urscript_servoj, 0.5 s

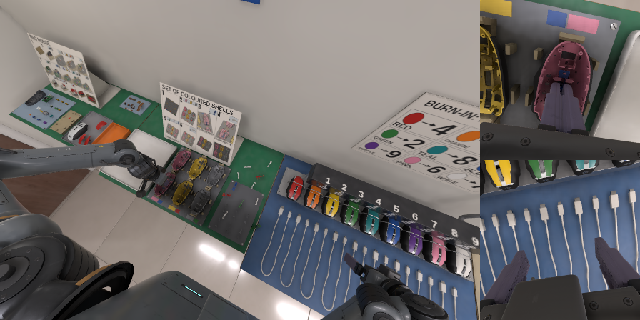R joints -16 -8 28 138 38 -106 -65, 296 -403 147, 34 0 -94, 0 -100 0, 94. L joints 66 87 -109 117 -51 -19 112, 257 448 37, 0 -1 -100, 1 100 -1, 4. Torso joints 504. Base. Head 25 66. Camera 214 25 794, 37 17 -91, 42 -91 0
servoj([-0.2796, -0.1441, 0.4828, 2.4170, 0.6687, -1.8551, -1.1265]) # right
rq_move(0) # right
servoj([1.1466, 1.5250, -1.8967, 2.0392, -0.8844, -0.3248, 1.9573]) # left
rq_move(245) # left
set_torso([0.504])
set_base([0.000, 0.000, 0.0000])
set_head([0.4356, 1.1504])

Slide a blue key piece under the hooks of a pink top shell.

servoj([1.1544, 1.5432, -1.8843, 2.0622, -0.9074, -0.3252, 1.9657]) # left
rq_move(236) # left
set_base([0.000, 0.000, 0.0001])
set_head([0.4336, 1.1506])
